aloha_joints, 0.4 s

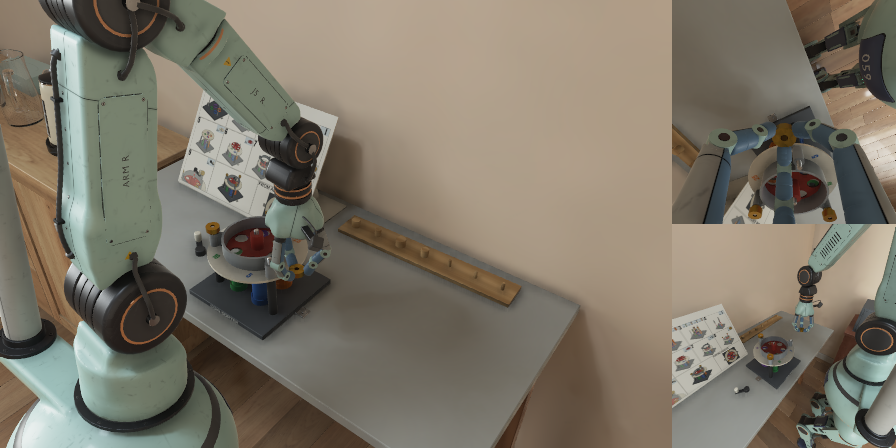R joints 7 -4 140 0 37 -130, 271 -37 178, 0 -1 -100, -54 84 -1, 21, tips 0 -19 146, 16 9 145, -16 9 146. Torso joints 280. Base. Camera -310 -558 847, 64 48 -59, 61 -79 1
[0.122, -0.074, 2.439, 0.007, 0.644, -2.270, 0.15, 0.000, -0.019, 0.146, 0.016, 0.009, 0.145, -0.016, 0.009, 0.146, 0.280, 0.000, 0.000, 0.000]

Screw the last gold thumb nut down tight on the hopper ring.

[-0.091, -0.118, 2.389, -0.016, 0.728, -2.753, 0.04, 0.000, -0.007, 0.140, 0.002, 0.000, 0.137, -0.001, 0.001, 0.138, 0.280, 0.000, 0.000, 0.000]
